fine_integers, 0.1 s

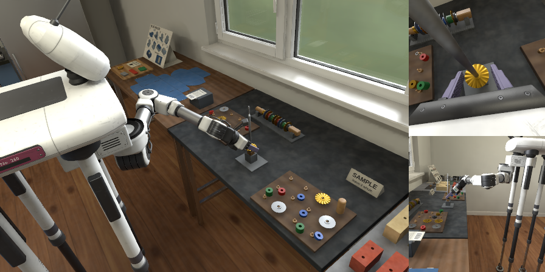R 735 4 94, 71 1 -71, 2 -100 0, 62. Base. Camera 167 -838 902, 31 75 -58, 88 -47 -13
73509,447,9429,-28959,-250,-12001,6159,0,0,0

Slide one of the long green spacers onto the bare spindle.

73401,430,9429,-28965,-250,-12003,6759,1,-19,0
